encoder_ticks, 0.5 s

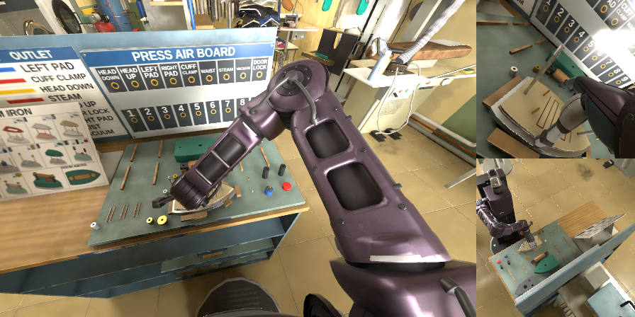R joints 110 -1 -123 119 -128 70 -51, 417 99 68, 5 5 -100, 99 10 5, 81, tips 14 -12 102, 19 100 99, 3 109 101, -13 107 94, -29 99 77. Torso joints 728. Base. Head -6 47. Camera 131 -9 519, 68 -7 -73, -10 -99 0
3297,2037,651,3400,590,2844,1468,81,14,-12,102,19,100,99,3,109,101,-13,107,94,-29,99,77,728,0,0,2048,1980,2583

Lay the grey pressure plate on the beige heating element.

3453,2103,773,3418,795,2839,1335,81,14,-12,102,20,106,95,3,111,99,-13,108,94,-29,99,77,729,0,0,2048,1980,2583
